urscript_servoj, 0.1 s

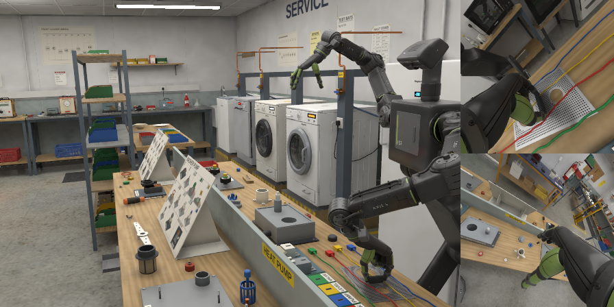R joints 6 131 31 102 -57 77 -151, 381 -311 536, 0 0 -100, 100 0 0, 96, tips 15 -12 123, 21 106 124, 4 106 125, -13 107 122, -28 104 102. L joints 72 54 -99 81 101 -98 -151, 369 365 21, 0 0 -100, 100 4 0, 21, tips 15 -21 124, 15 -70 125, 6 -44 64, -10 -41 57, -21 -40 52. Torso joints 465. Base. Camera 851 1356 600, -8 -98 -20, -100 8 -3
servoj([0.1028, 2.2796, 0.5396, 1.7720, -1.0025, 1.3489, -2.6279]) # right
rq_move(0) # right
set_thumb([0.015, -0.012, 0.123]) # right
set_index([0.021, 0.106, 0.124]) # right
set_middle([0.004, 0.106, 0.125]) # right
set_ring([-0.013, 0.107, 0.122]) # right
set_little([-0.028, 0.104, 0.102]) # right
servoj([1.2612, 0.9510, -1.7206, 1.4170, 1.7639, -1.7119, -2.6374]) # left
rq_move(198) # left
set_thumb([0.015, -0.021, 0.124]) # left
set_index([0.015, -0.070, 0.125]) # left
set_middle([0.006, -0.044, 0.064]) # left
set_ring([-0.010, -0.041, 0.057]) # left
set_little([-0.021, -0.040, 0.052]) # left
set_torso([0.465])
set_base([0.000, 0.000, 0.0000])

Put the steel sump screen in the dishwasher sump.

servoj([1.2638, 0.9540, -1.7196, 1.4213, 1.7648, -1.7149, -2.6357]) # left
rq_move(237) # left
set_thumb([0.016, -0.038, 0.120]) # left
set_index([0.017, -0.052, 0.120]) # left
set_middle([0.006, -0.045, 0.063]) # left
set_ring([-0.011, -0.042, 0.057]) # left
set_base([0.000, 0.000, -0.0002])
